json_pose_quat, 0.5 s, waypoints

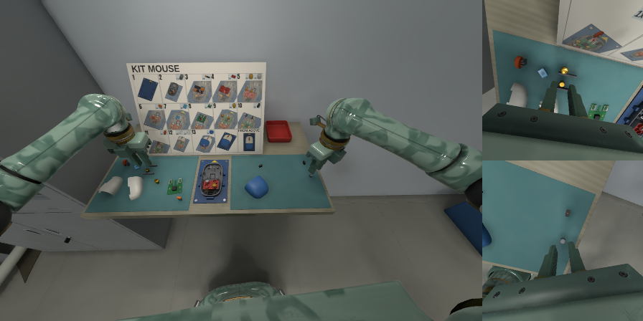R 461 -291 52, 0 0 -100, 42 -91 0, 22. L 553 297 45, 0 0 -100, -8 -100 0, 22. Base. Head -6 51. Camera 166 -8 486, 63 -7 -77, -11 -99 0
{"right": {"position": [0.461, -0.291, 0.052], "rotation": [0.000, 0.976, 0.217, 0.001], "gripper": 0.022}, "left": {"position": [0.553, 0.297, 0.045], "rotation": [0.001, 0.999, -0.041, 0.000], "gripper": 0.022}, "base": [0.000, 0.000, 0.000], "head": [-0.106, 0.885]}

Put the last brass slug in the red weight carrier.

{"right": {"position": [0.461, -0.292, 0.051]}, "left": {"position": [0.554, 0.296, 0.019]}}
